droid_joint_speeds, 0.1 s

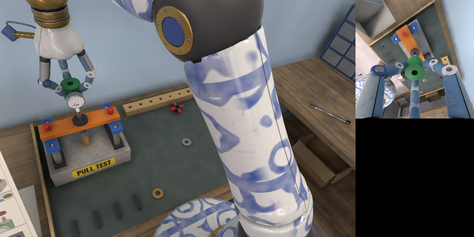R joints -32 27 -13 77 6 78 78, 522 201 1073, -1 0 -100, 51 -86 0, 34, tips 0 -24 146, 22 13 145, -22 12 146. Torso joints 516. Base. Camera 42 229 1453, 56 -40 -73, -47 -88 11

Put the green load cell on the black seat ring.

[0.03, 0.05, 0.01, 0.00, 0.02, -0.01, -0.02, 0.87, 0.000, 0.000, 0.000, 0.000, 0.000, 0.000, 0.000, 0.000, 0.000, 0.000, 0.000, 0.000, 0.00]
